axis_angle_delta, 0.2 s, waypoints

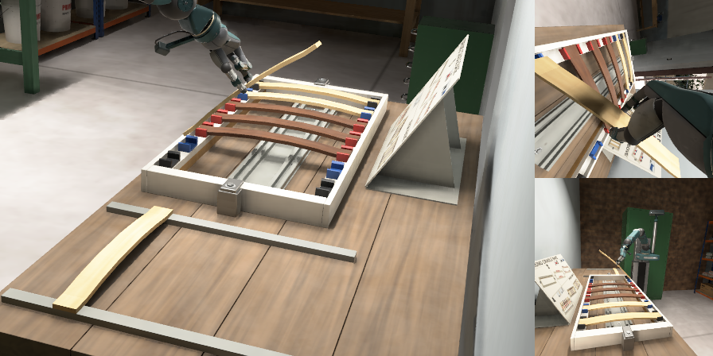R 660 -510 197, -1 -59 -80, 100 -1 -1, 20, tips 15 22 124, 15 70 125, 7 45 63. Base. Camera -779 -942 649, 89 23 -40, 28 -96 7

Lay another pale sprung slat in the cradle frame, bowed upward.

position: -0.1 -0.1 -1.3; rotation: -1.00 -0.06 -0.04 0.7; gripper: 0.5; thumb: 0.1 1.5 -0.3; index: 0.2 -1.6 -0.4; middle: 0.0 0.0 0.0
base: 0.0 0.0 0.0
